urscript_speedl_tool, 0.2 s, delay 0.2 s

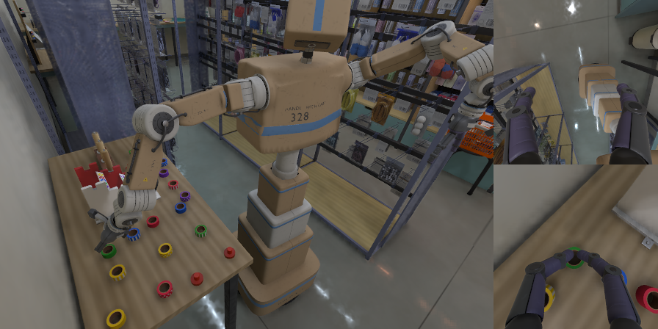R -431 713 498, -56 82 14, 24 0 97, 4, tips 0 -11 146, 0 10 147. L 688 444 694, 0 100 0, -86 0 -50, 126, tips 0 75 146, 0 -74 147. Base. Camera 772, 3 60 80, 100 -5 0

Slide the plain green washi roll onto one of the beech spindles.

speedl(in_tool([0.004, -0.005, -0.003, 0.09, 0.00, -0.15]), a=5) # right
rq_move(187) # right
set_thumb([0.000, -0.102, 0.000]) # right
set_index([0.000, 0.113, 0.001]) # right
speedl(in_tool([0.000, 0.000, 0.000, 0.00, 0.00, 0.00]), a=5) # left
rq_move(0) # left
set_thumb([0.000, 0.000, 0.000]) # left
set_index([0.000, 0.000, 0.000]) # left
set_base([0.000, 0.000, 0.00])
